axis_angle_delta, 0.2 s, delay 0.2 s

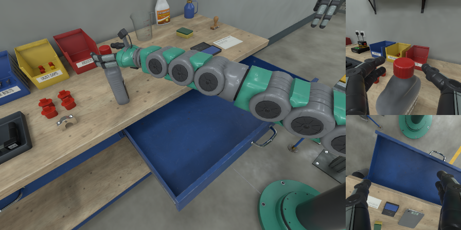R 455 -279 427, 0 0 -100, 13 99 0, 126, tips 0 -75 146, 12 74 147, -12 74 147. L 1109 18 364, 98 -17 -9, -17 -99 0, 72, tips 0 45 146, 12 -44 147, -12 -44 147. Camera 697 451 649, 25 -60 -76, -94 -33 -5

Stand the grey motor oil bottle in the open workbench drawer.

right position: 0.0 0.0 0.0
left position: 0.0 0.0 0.0; gripper: 3.4; thumb: 0.0 -2.0 0.0; index: 0.0 2.0 0.0; middle: 0.0 2.0 0.0
